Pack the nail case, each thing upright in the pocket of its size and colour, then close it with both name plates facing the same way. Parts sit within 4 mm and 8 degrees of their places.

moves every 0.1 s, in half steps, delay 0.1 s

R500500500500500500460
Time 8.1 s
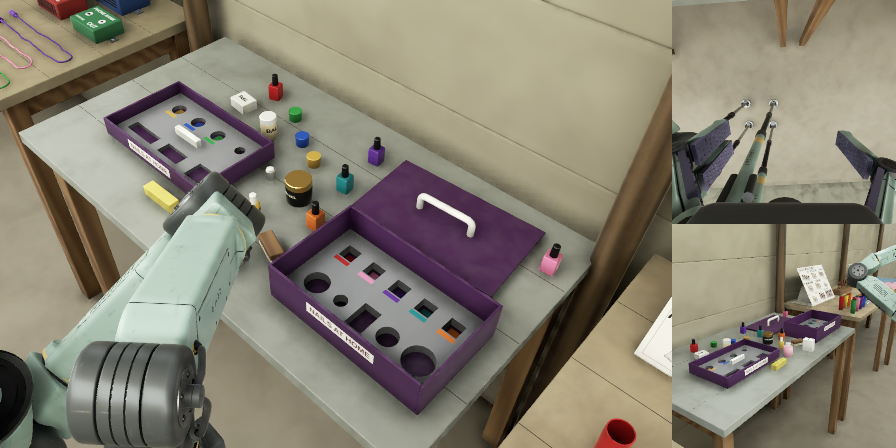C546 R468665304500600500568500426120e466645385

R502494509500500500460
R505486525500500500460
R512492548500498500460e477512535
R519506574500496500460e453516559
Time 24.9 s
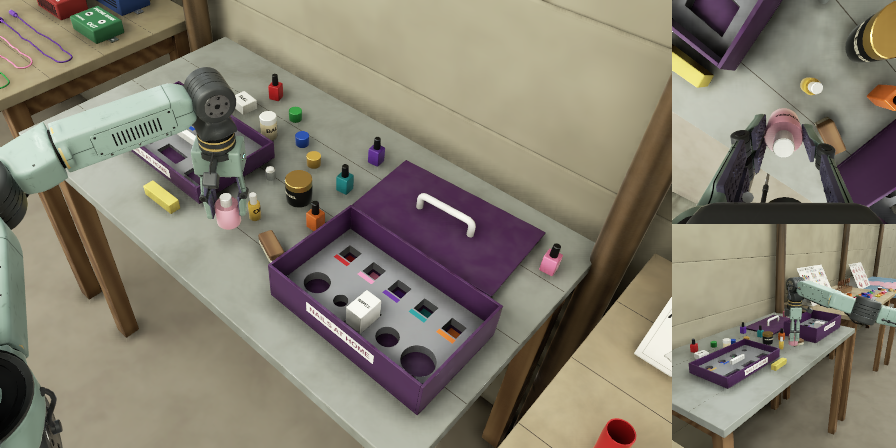C546 R456712461500600501600500500044e378662416

R574458439499464498500
R574458439499464498500
R574458442499464498500
R575462440500464500500
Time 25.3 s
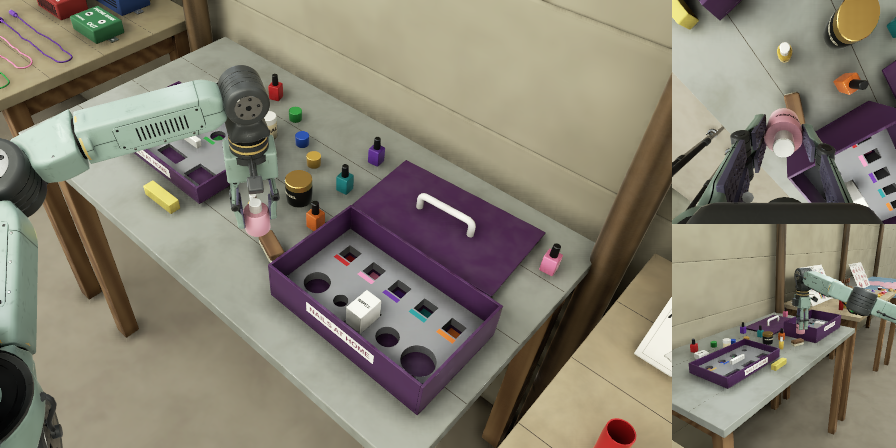C546 R472704449500600500596500526044e388655416

R574468442500464500500
R573478440500464500500
R574486442499464498500e556498504
R564500448499468498500e551510507
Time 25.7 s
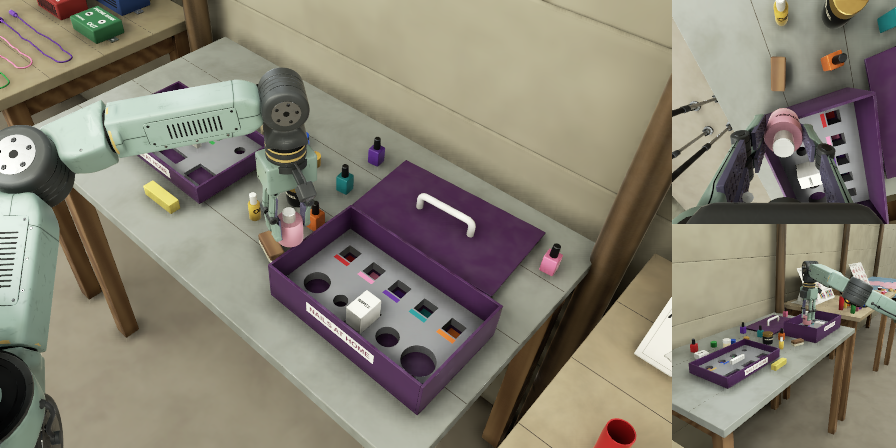C546 R485699438499600500588500548044e397651416

R550514460500474500500e541510505
R533538474500484500500e524514506
R517558486499492498500e508520509
R506566495e496526511
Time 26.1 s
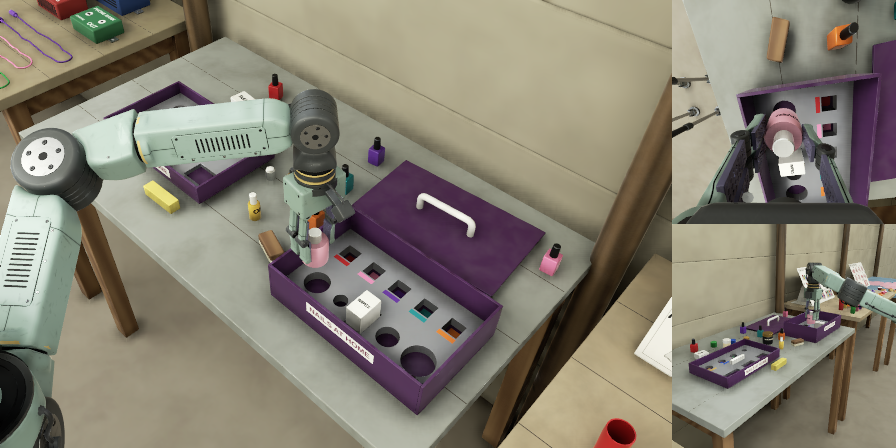C546 R495704430499600500579501561044e406653417

R502562499e496528511
R500546500
R500532500
R500516500
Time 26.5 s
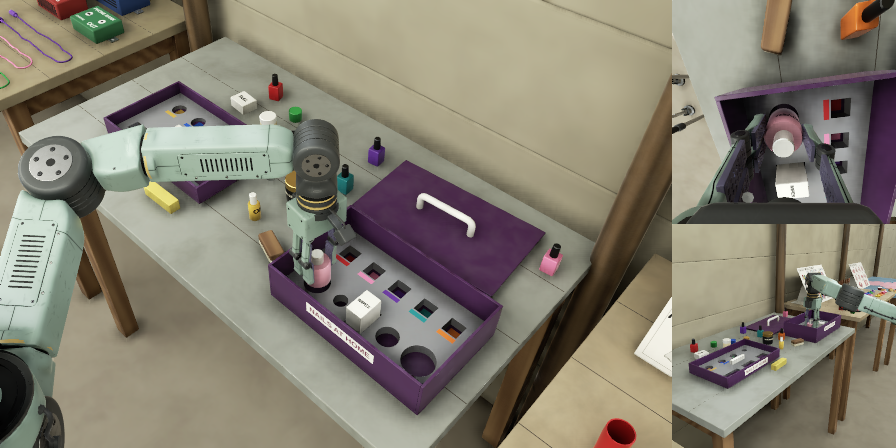C546 R495715430500600499579500562044e406658419

hold
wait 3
R498502501
R498504501
R498508501
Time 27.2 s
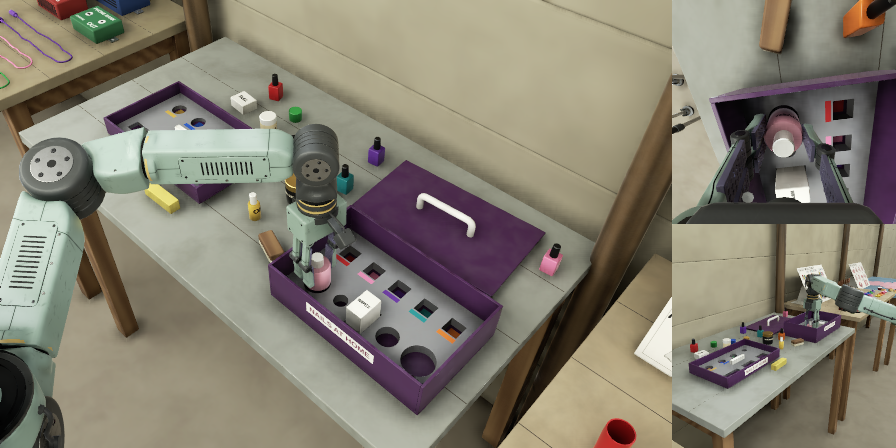C546 R495717430500600500579500562044e405659419

R500510500
R500512500
R500512500
R500512500
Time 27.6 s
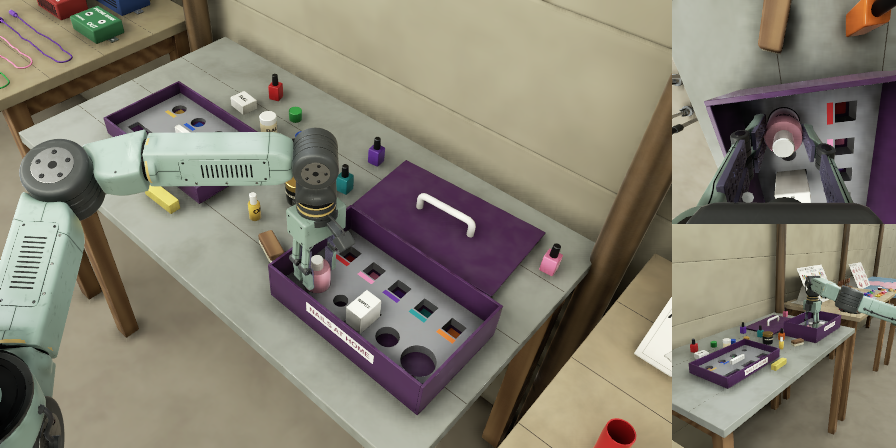C546 R495719430500600499579500562044e405660420

R500512500
R500512500
R500510500
R500508500
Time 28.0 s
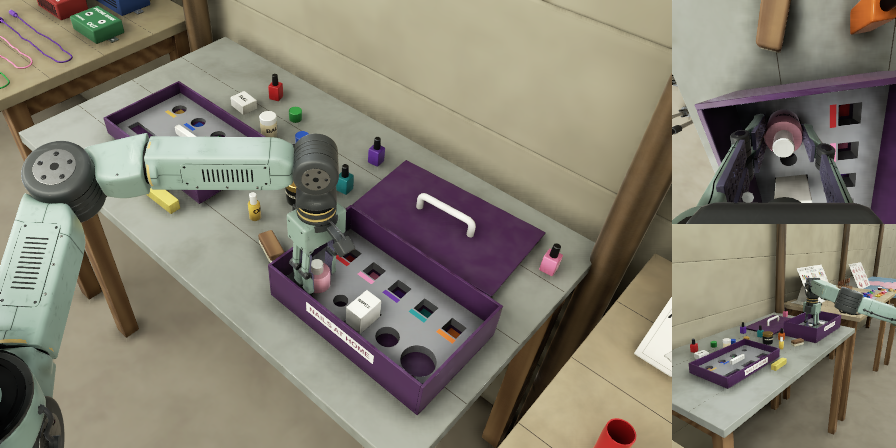C546 R495722430500600499579500562044e405661420

hold
R500502500
hold
hold
R500502500500500500510
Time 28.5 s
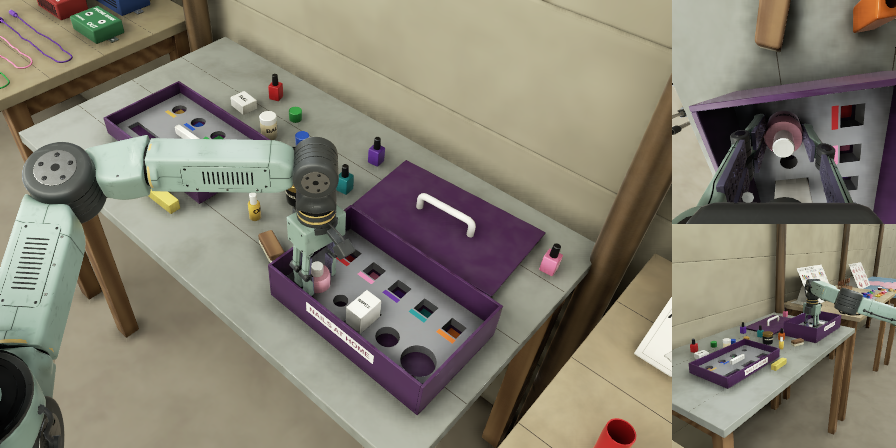C546 R495723430500600500579500562044e405662420

hold
hold
hold
hold
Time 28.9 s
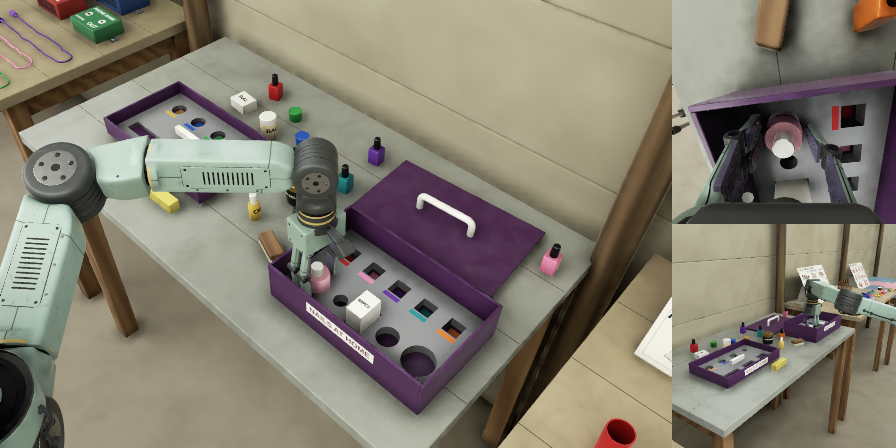C546 R495723430500600500579500562055e405662420

hold
R500478500
R500454500
R498430501
R495422507
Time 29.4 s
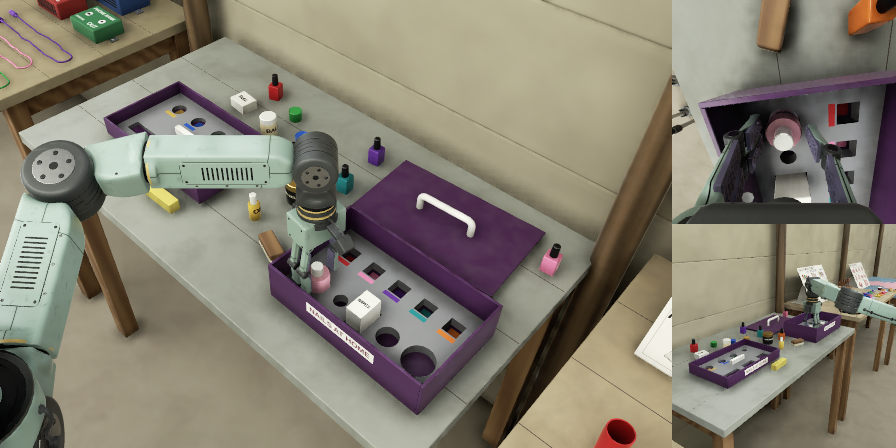C546 R495717430500600500579500562055e405658419

R485436523501498502500
R473462542501496502487
R455486565500494500500
R441502585500492500500
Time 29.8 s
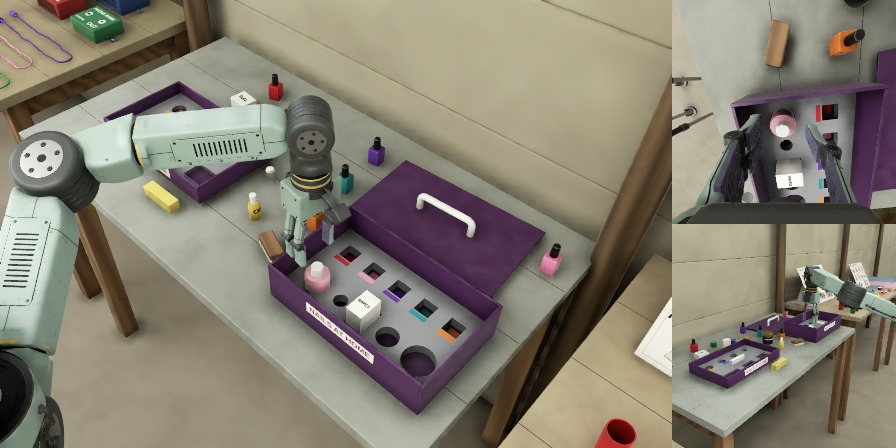C546 R492706434500600500578500563054e404655418

R435510596500492500500
R436512597500492500500
R436514597500492500500
R439514592501492502500
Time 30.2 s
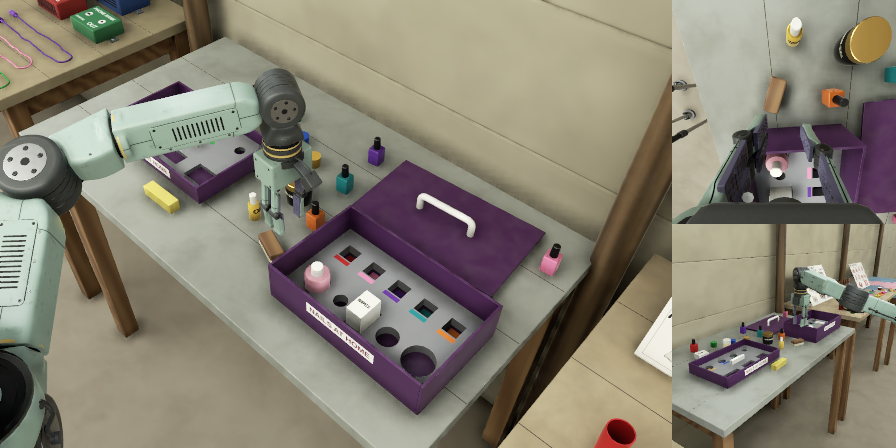C546 R478707456500600499574500568042e396659419

R439512589501494502500
R447512577501494502500
R457512563
R469512547503496500500
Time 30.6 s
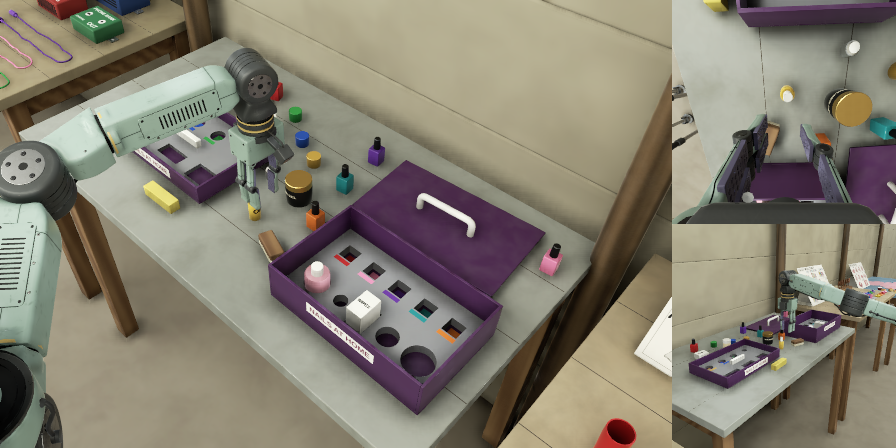C546 R466710473500600499570501571042e395662419

R482508526
hold
hold
R502500499500500500500
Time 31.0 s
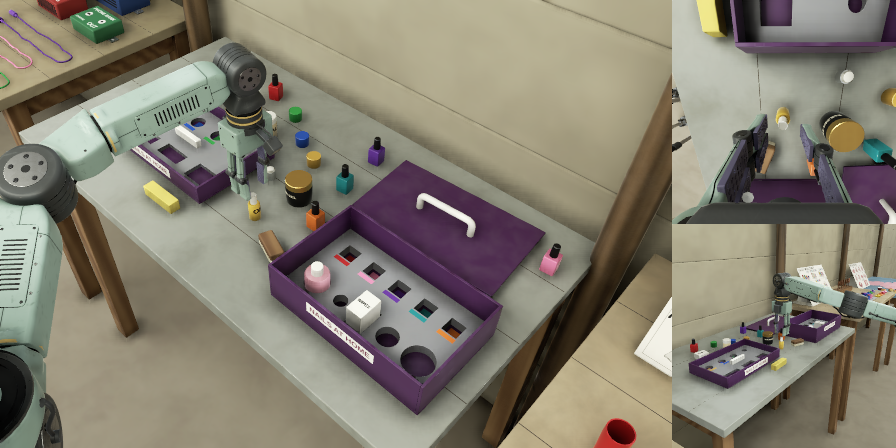C546 R463711478500600500569500572042e395662420

R502504499
R500520497
R499538496500500500491
R499550498
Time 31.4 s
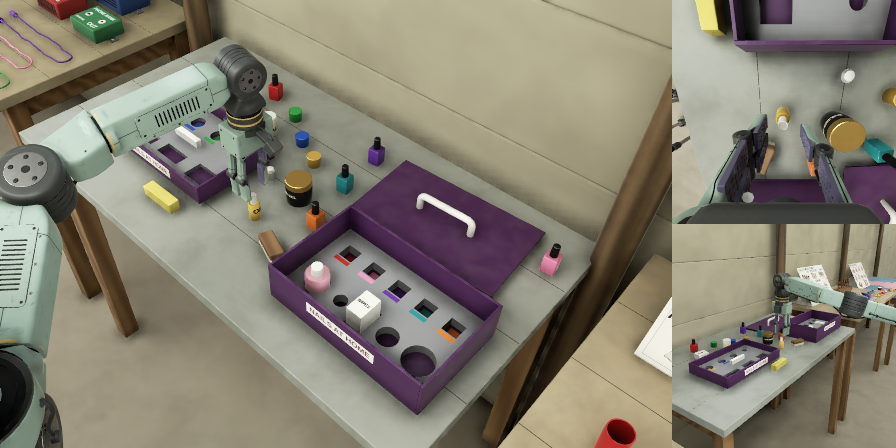C546 R463713477500600500569500572042e394663420

R500550500
R500540500
R500528500
R500514500
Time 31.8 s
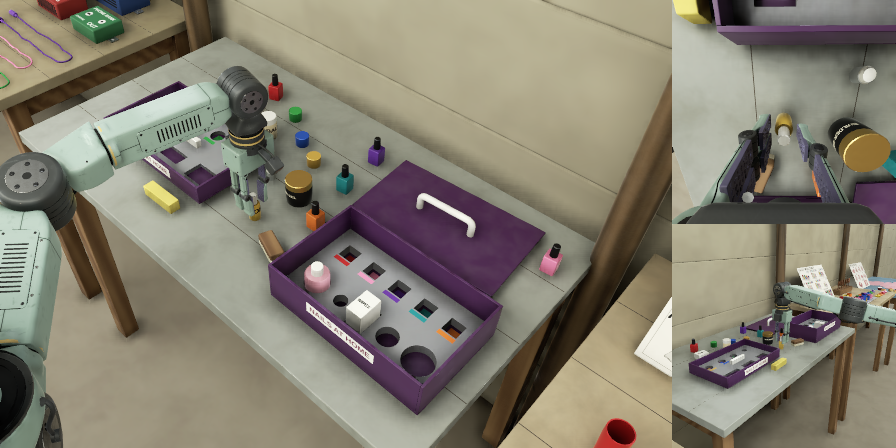C546 R463723477500600500569500572033e392668421

hold
hold
R500500500500500500486
hold
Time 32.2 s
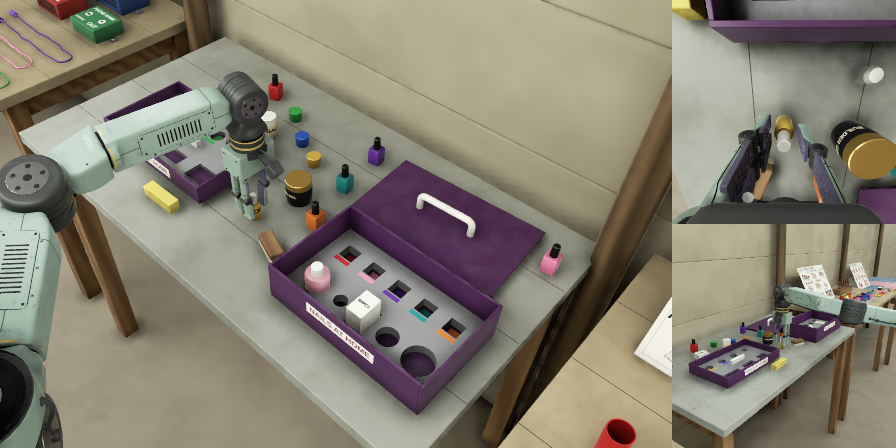C546 R463724477500600500569500572033e392668421

hold
hold
hold
hold
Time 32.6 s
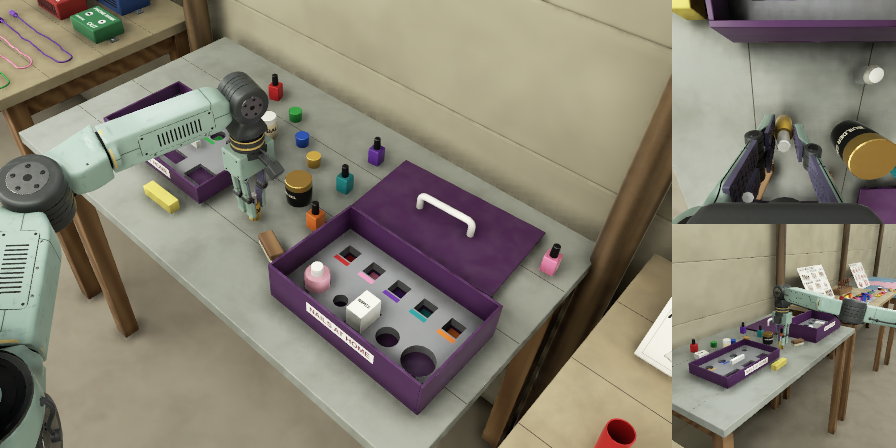C546 R463725477500600500569500572022e392669421

R500500500500500500495
hold
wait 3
R506482492
R514464480
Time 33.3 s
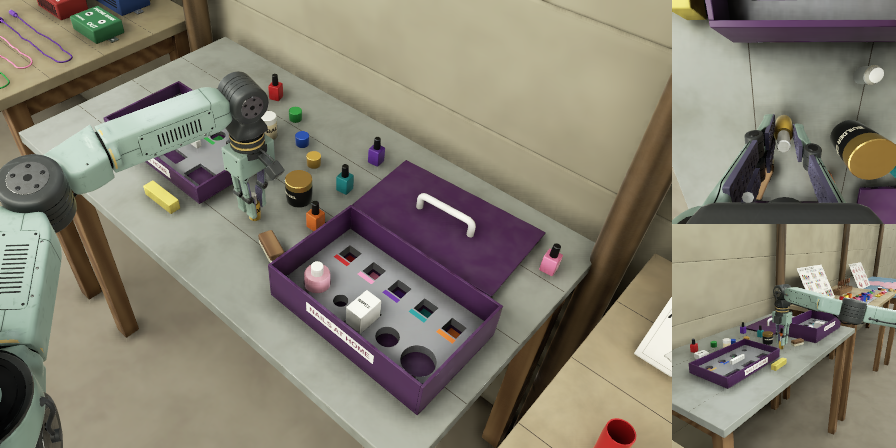C546 R463724477500600500569500572022e392668421

R530448458
R544446441
R554444427
R558444424
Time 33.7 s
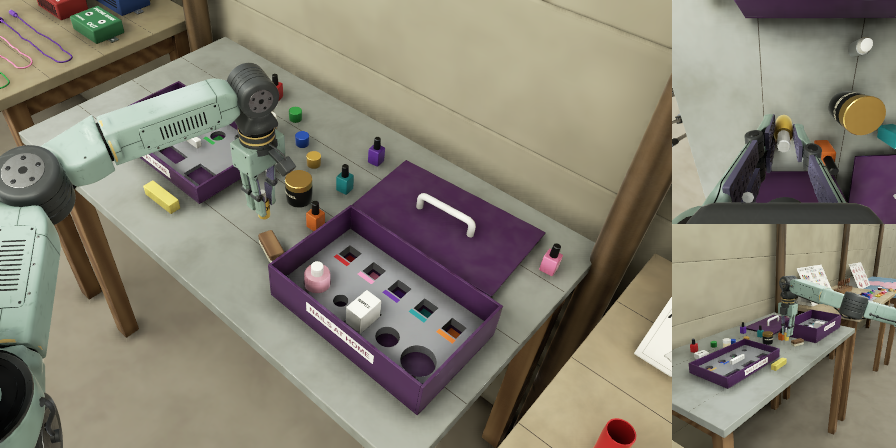C546 R470714467500600500569500572022e393663420

R560444419
R560446419
R562456418
R563470417
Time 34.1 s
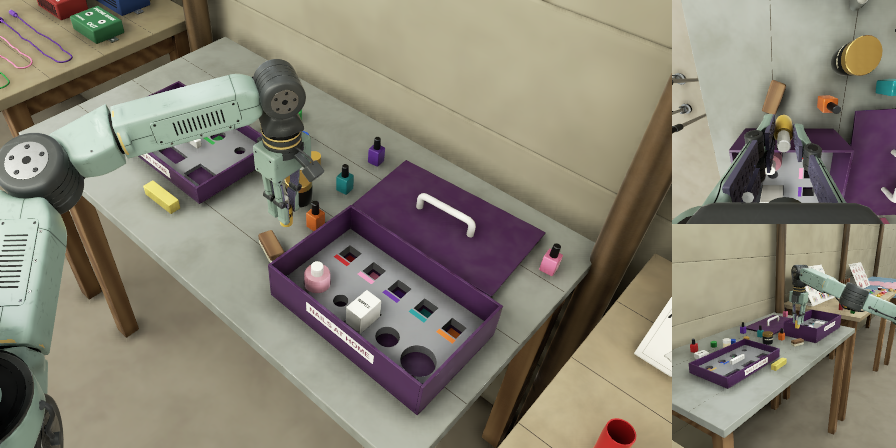C546 R482702451500600500569500572022e399656418

R566488411
R568502410
R568510410
R563514417e546490492
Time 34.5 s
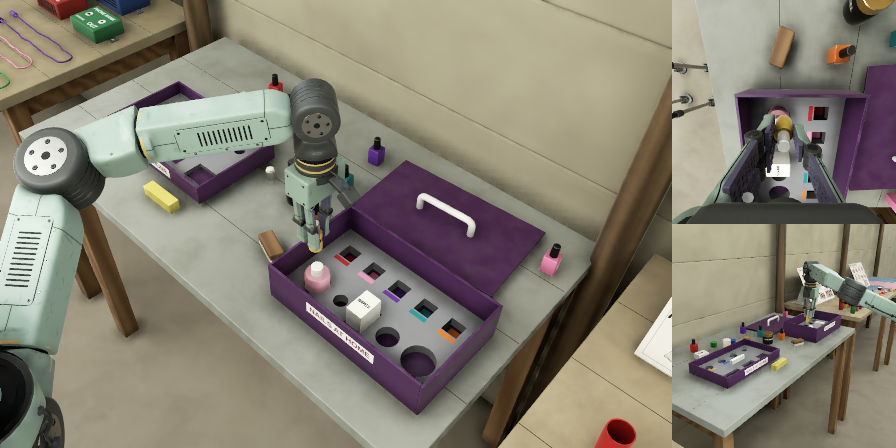C546 R498701430499600500569500572022e410652417

R549524434
R532536457
R514554480
R506562492
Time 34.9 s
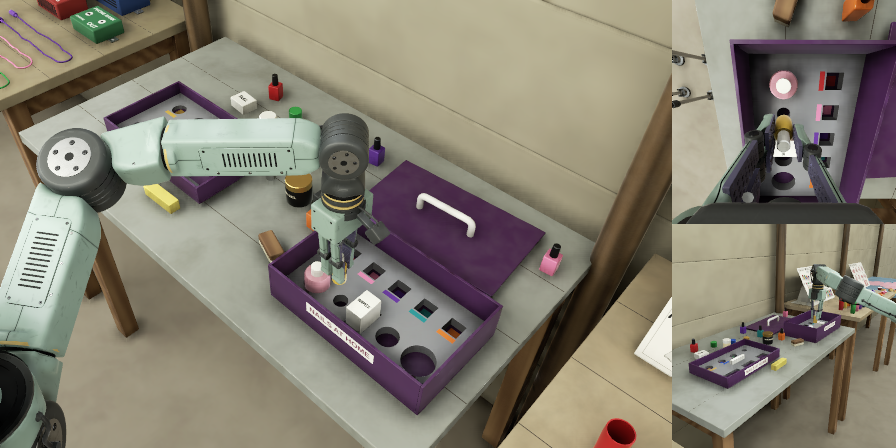C546 R505708420499600500569500572022e416653416

R502554499
R500538500
R500518500
hold
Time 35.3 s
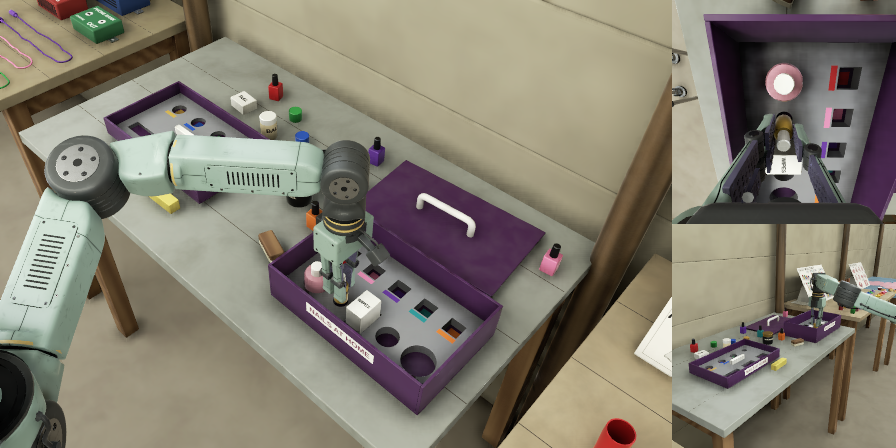C546 R506717420500600500569500572022e415657418

R498500501
hold
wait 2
R498502501
R498508501
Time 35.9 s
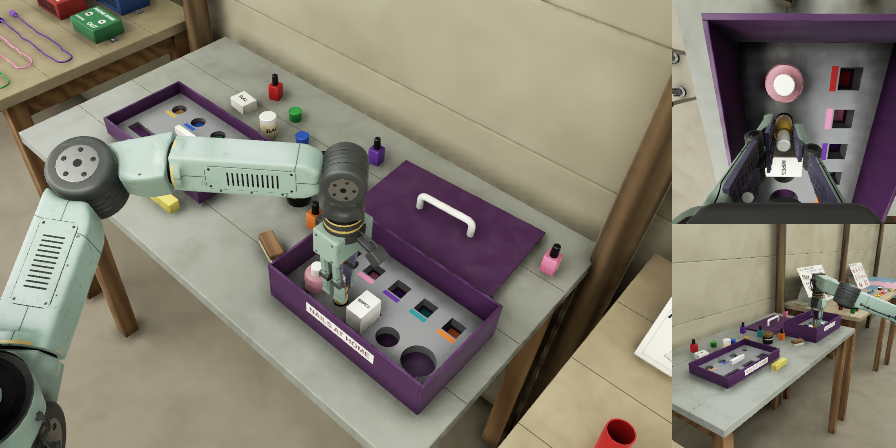C546 R505717420500600500569500572022e415657418

R498512501
R500512500
R500510500
R500512500
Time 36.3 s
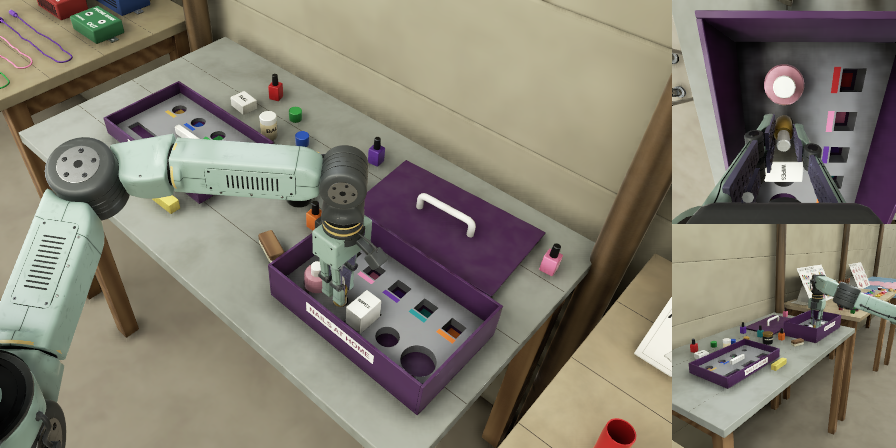C546 R505719420500600500569500572022e415658418

R500512500
R500512500
R500512500
R500512500
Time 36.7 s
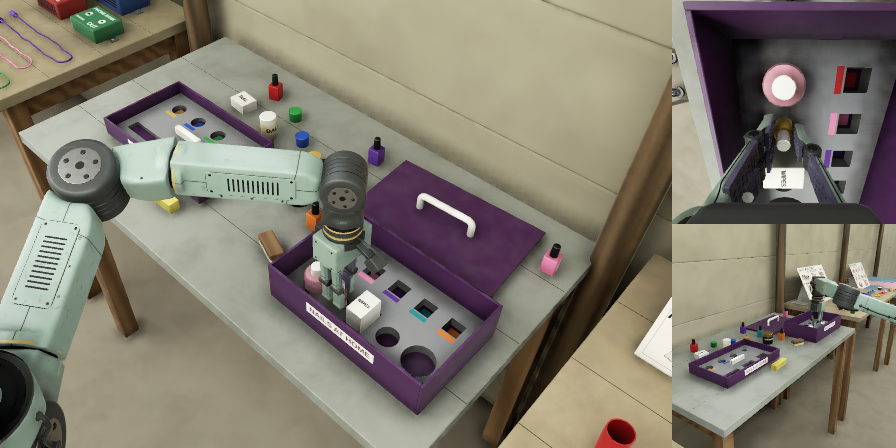C546 R505721420500600500569500572022e415659419

R500508500
hold
hold
R500500500
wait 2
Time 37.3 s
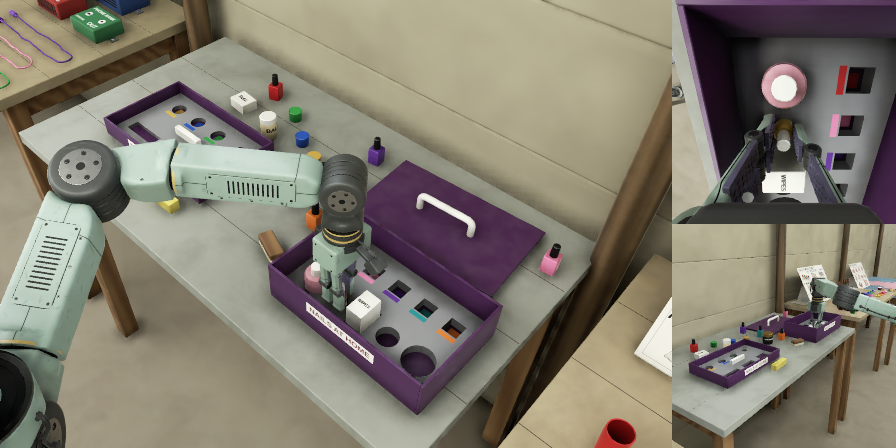C546 R505722420500600500569500572022e415660419

hold
R500500500500500500511
hold
hold
hold
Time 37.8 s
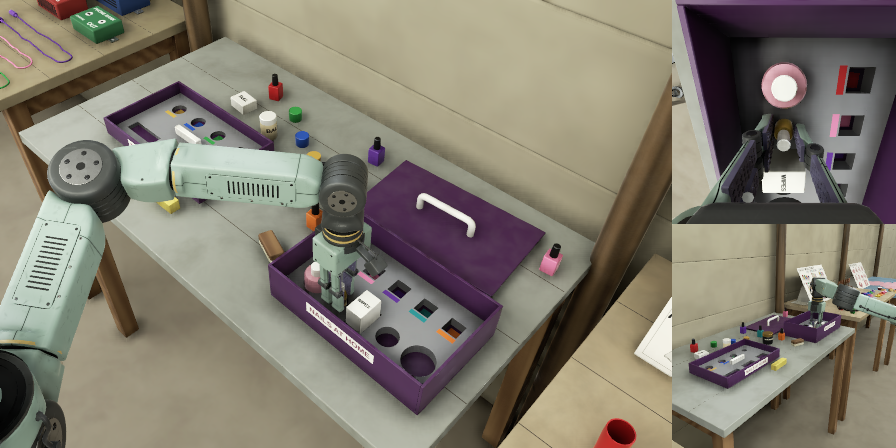C546 R505722420500600500569500572033e415660419

hold
hold
R500484500
R501466502
R498448504
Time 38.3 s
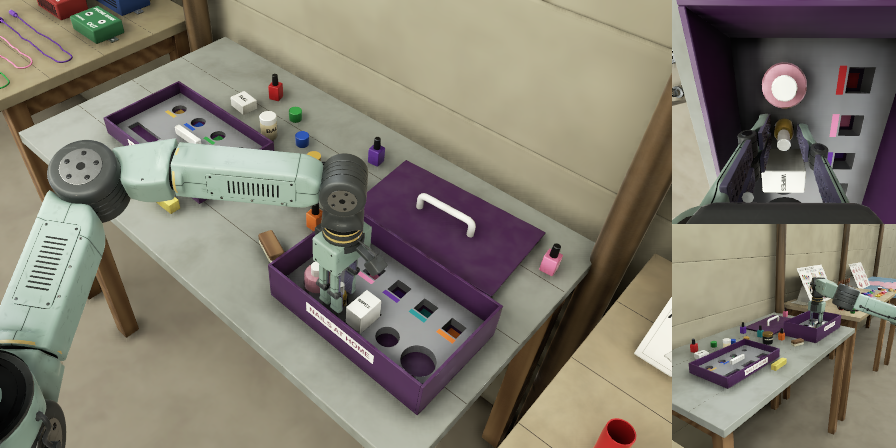C546 R505721420500600500569500572033e415659419

R498440510500500500513
R494446529
R489464552
R483478578500498500500
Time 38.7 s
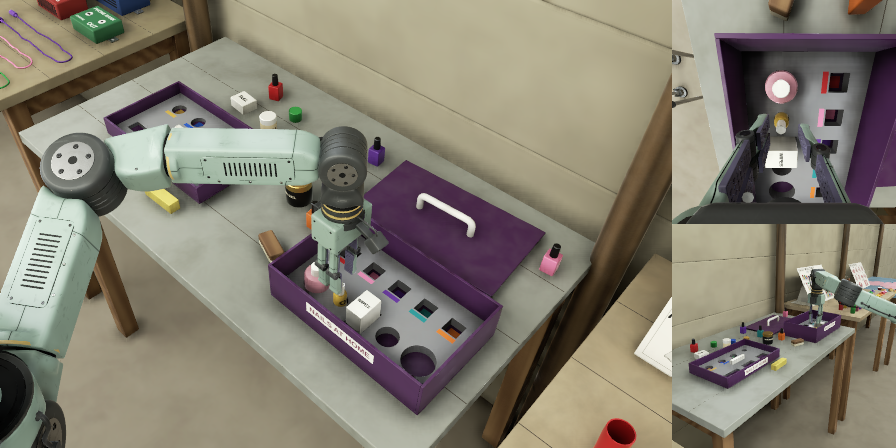C546 R504709424500600500569500572044e414655417

R479484595
R477490602500498500500
R478494600500498500500
R477498602501496502500
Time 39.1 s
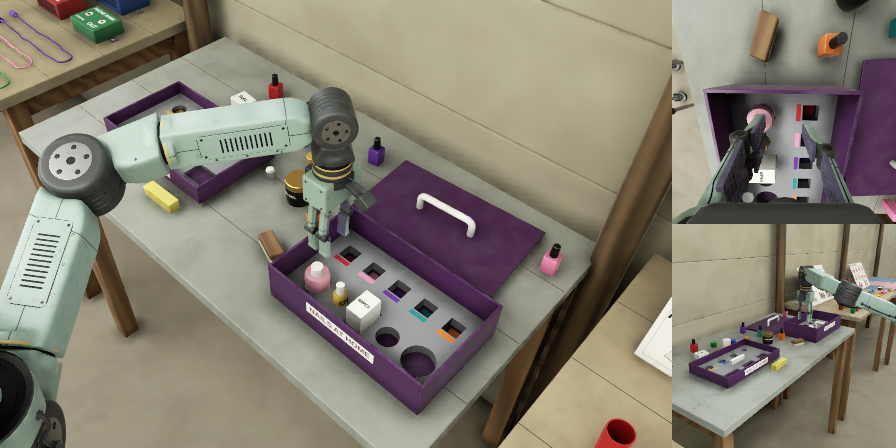C546 R500706444500600499568501573046e415657418

R477502599
R479510589503498500500
R484518577
R487522561
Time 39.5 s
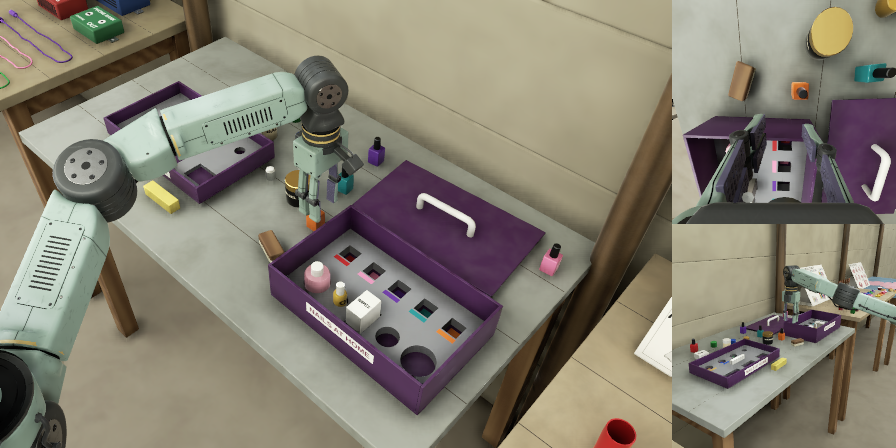C546 R496707461500600499567501574046e418659418

R491522545
R495514525
hold
hold
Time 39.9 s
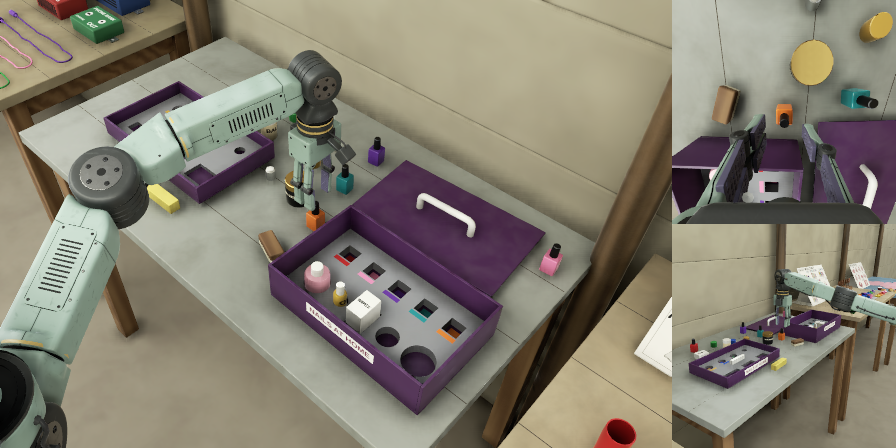C546 R494711471500600500567500574046e421663419

hold
R499522498500496500500
R497542500500494500491
R497554500
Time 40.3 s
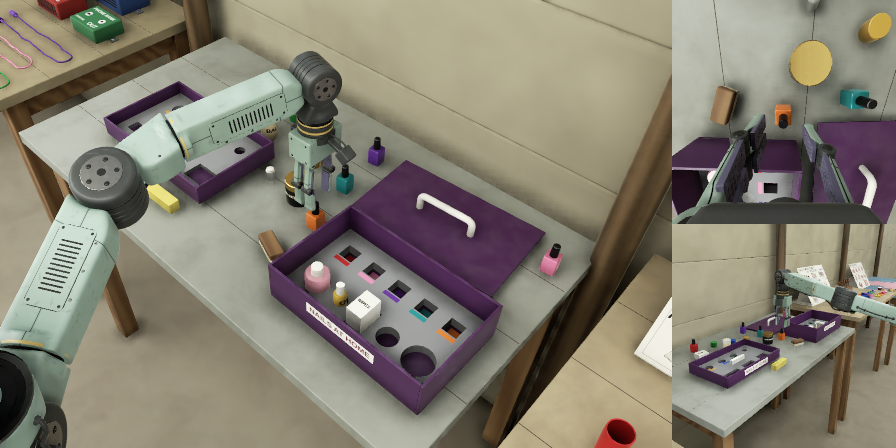C546 R493714471500600500566500575046e420665420

R498550501
R500542500
R500530500
R500516500
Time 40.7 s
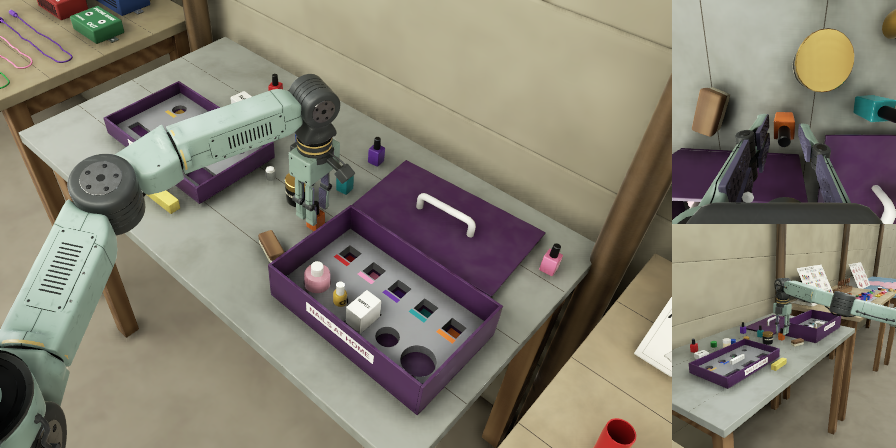C546 R493723471500600500565500576037e419669421

R500504500
hold
R500500500500500500485
R500500500
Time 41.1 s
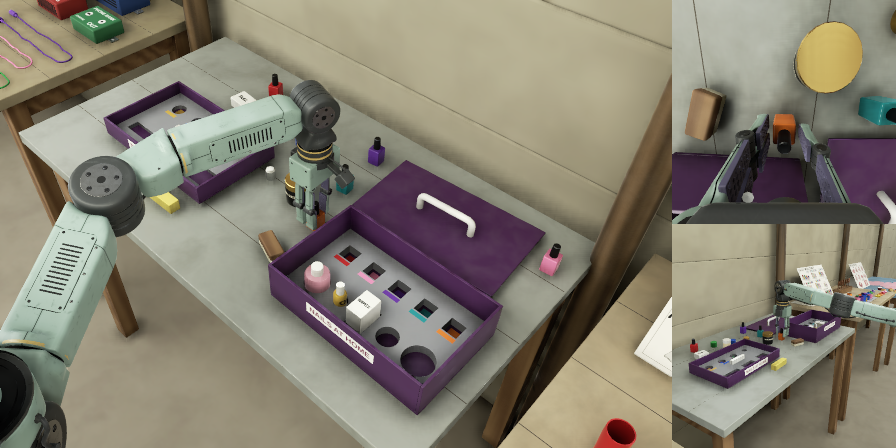C546 R493724471500600500565500576036e418669421

hold
hold
hold
hold
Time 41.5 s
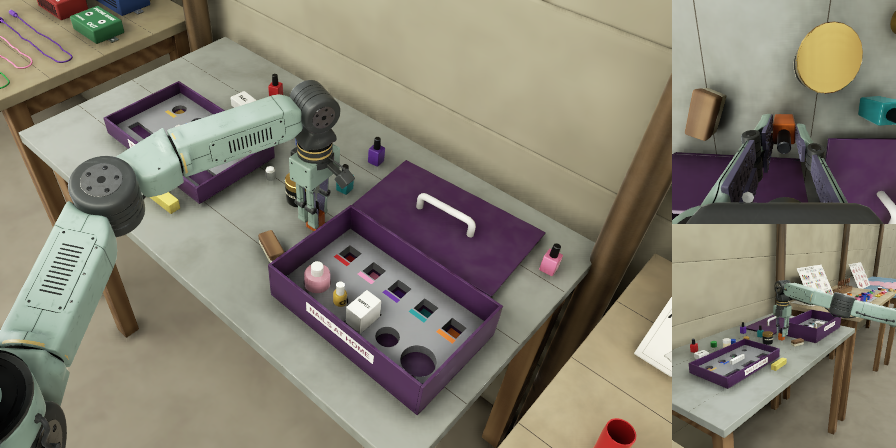C546 R493724471500600500565500576027e418669421

R500500500500500500494
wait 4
R503480497
R506460492
R514434485
R520420477
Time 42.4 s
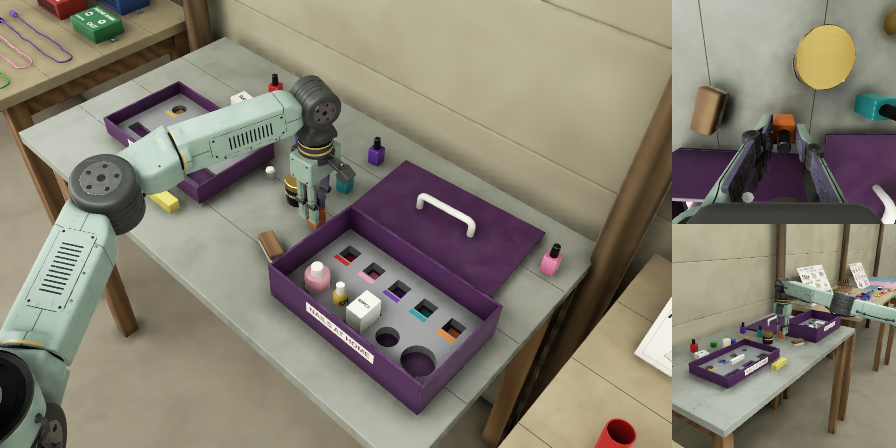C546 R494719470500600500565500576027e420665420

R528412471
R529416467500502500500
R536436462
R539466456
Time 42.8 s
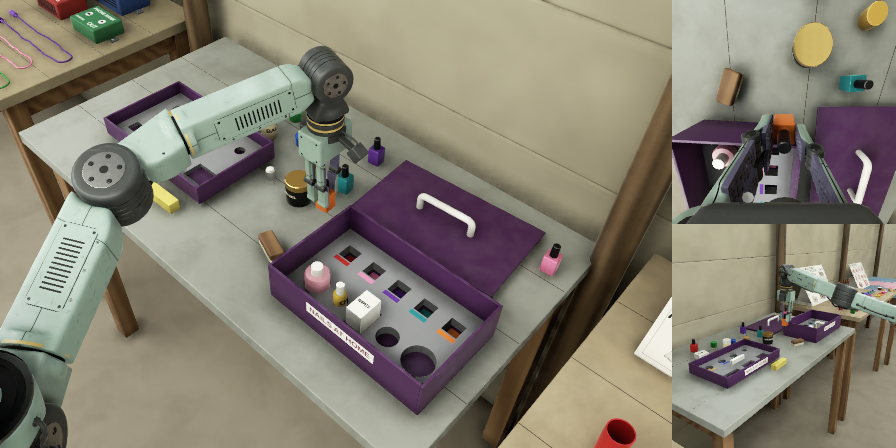C546 R500702464500600500566500575027e425658416

R554492443
R567508427500502500500
R574516421
R573520419499502498500
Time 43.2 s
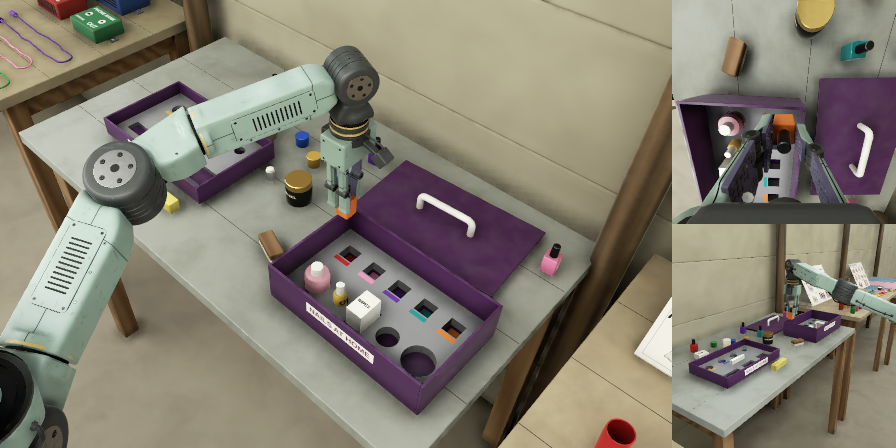C546 R512700451499600500566500575027e432657414

R573520422499502498500
R571520423
R573520422500504500500
R571522420
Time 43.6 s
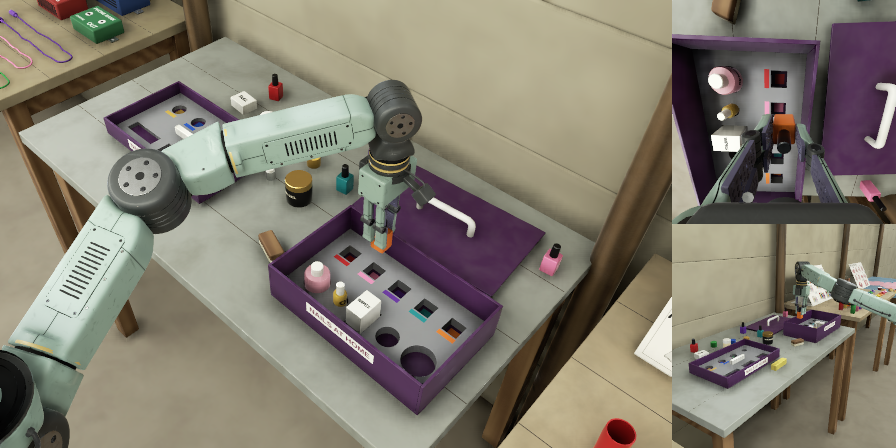C546 R527705435500600500567500574027e442659410

R573522422
R571522423500502500500
R568520426
R565522428500502497500
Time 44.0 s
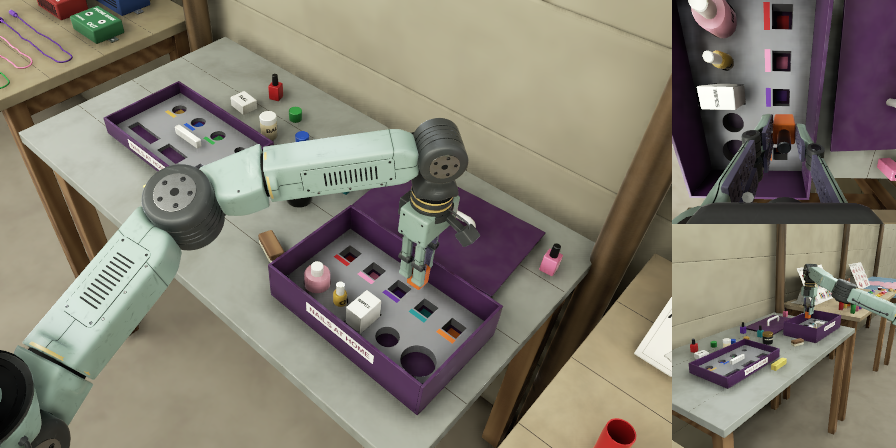C546 R542709418499600500569501573027e455661404

R553522442500502497500
R540524458
R526526472
R515526484
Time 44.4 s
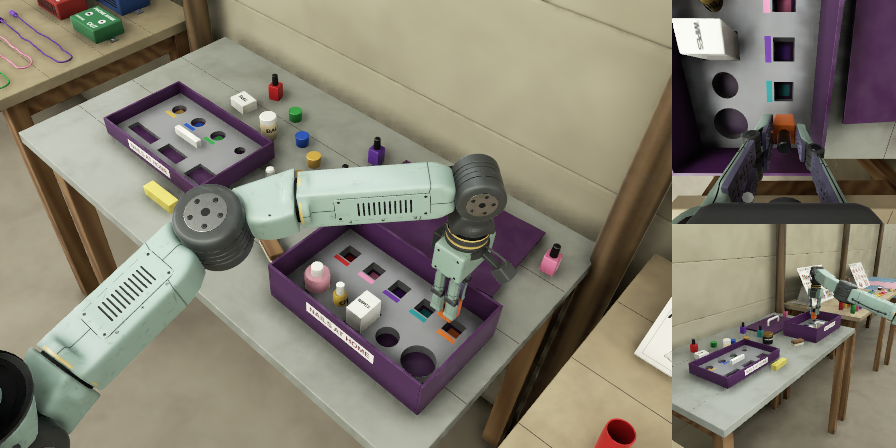C546 R551713408500600500569500572027e462663399

R505514493
hold
hold
hold
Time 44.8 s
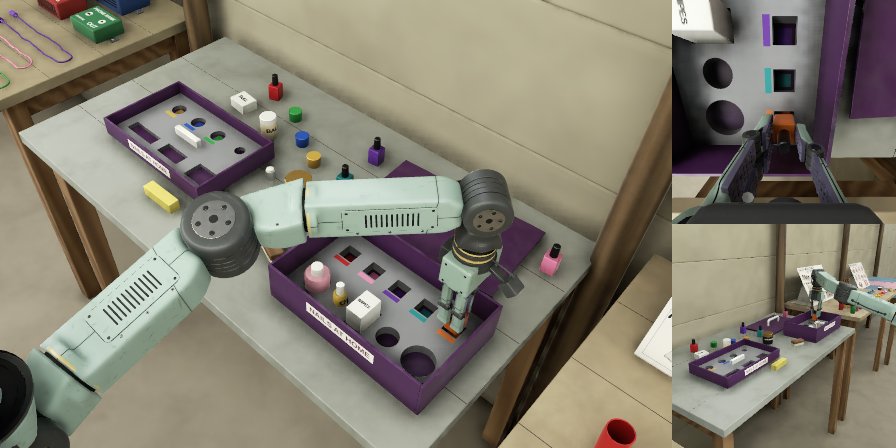C546 R553717405500600500569500572027e463665399

R501500502
R501502502
R500506500
R500508500
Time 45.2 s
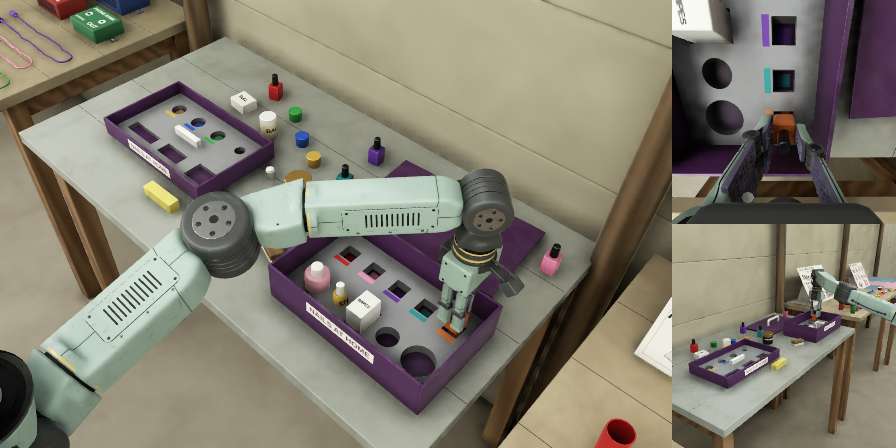C546 R553717406500600500569500572027e464665398

R498510501
R500512500
R500512500
R500512500500502500500
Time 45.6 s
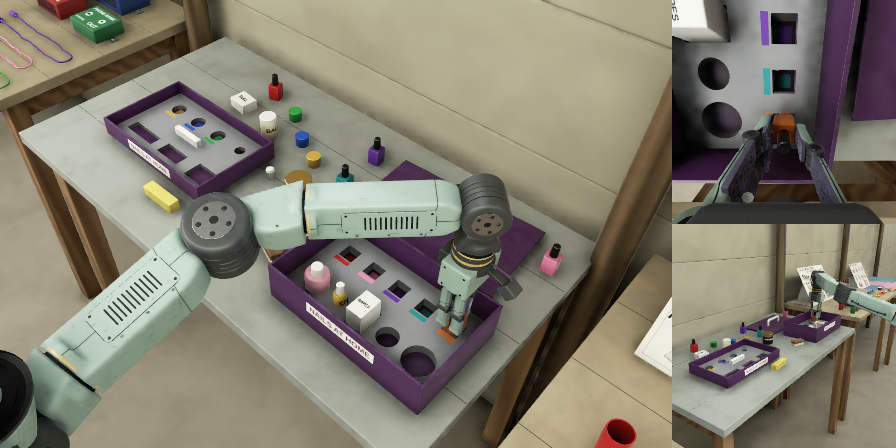C546 R553719406500600500569500572027e463666399

R500512500
R500512500
R500510500
R500510500
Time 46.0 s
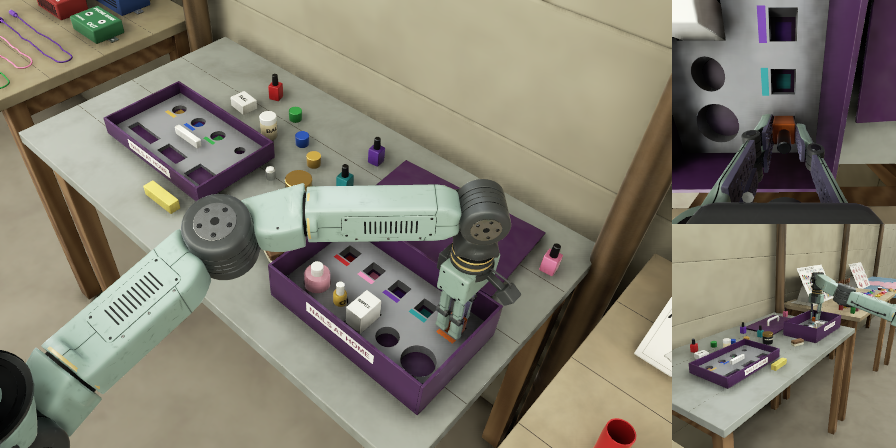C546 R553722406500600500570500572027e463667399

R500508500
hold
hold
R500502500500500500510
hold
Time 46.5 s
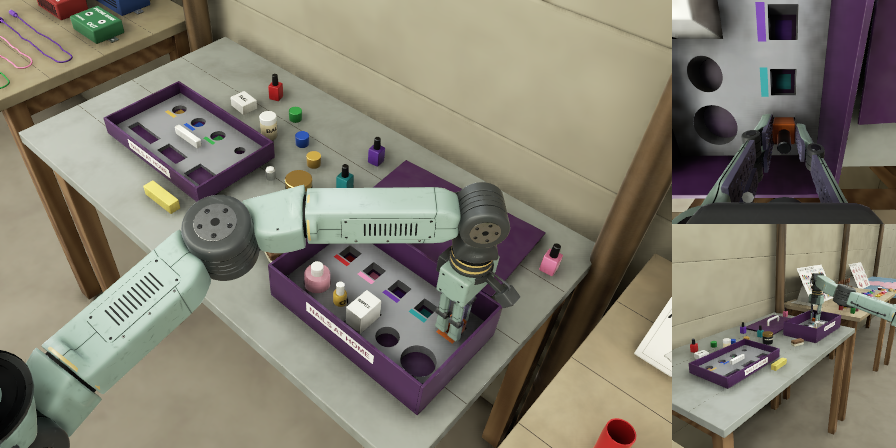C546 R553723406500600500570500572027e463668400

hold
hold
hold
hold
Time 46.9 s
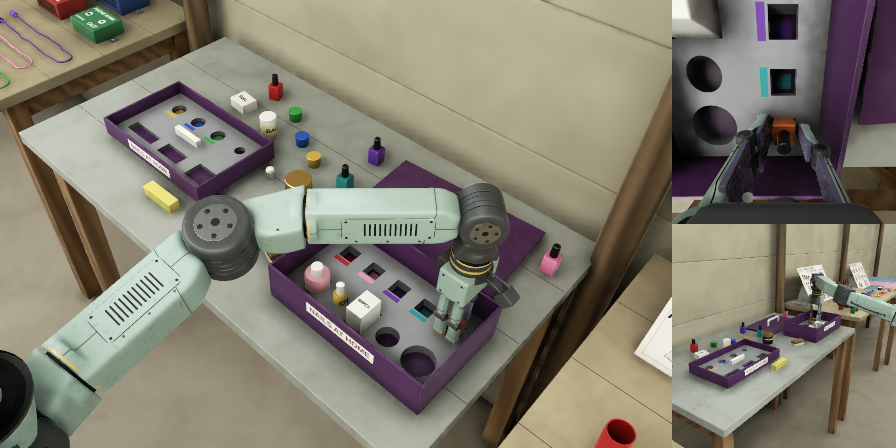C546 R553723406500600500570500572037e463668400

R500480500
R500458500
R496436501
R491432505500498500509
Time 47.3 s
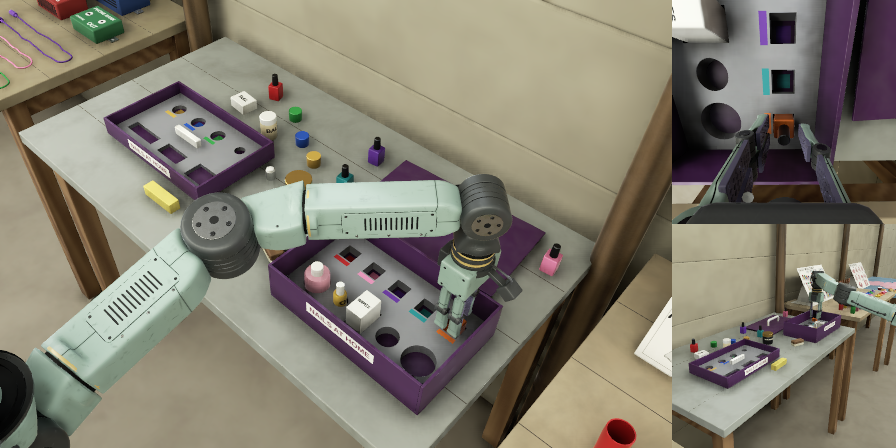C546 R553716406500600500570500571037e463665399

R474444519500496500500
R455464531498494501500
R433482547498492501500
R419490556500490500500e420478548
